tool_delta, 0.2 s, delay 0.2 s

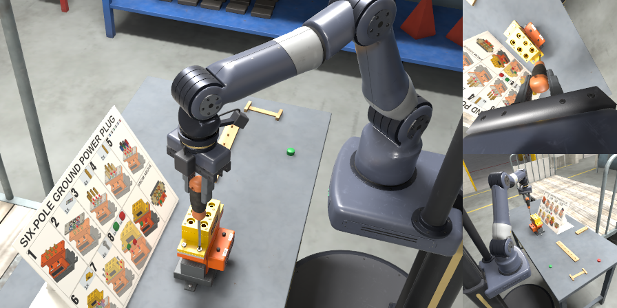R -28 769 735, 0 100 0, 77 0 -64, 31. Base. Camera 1893, 3 68 74, 100 -4 0

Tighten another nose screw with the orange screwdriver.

R500499496500501494490 B500500500
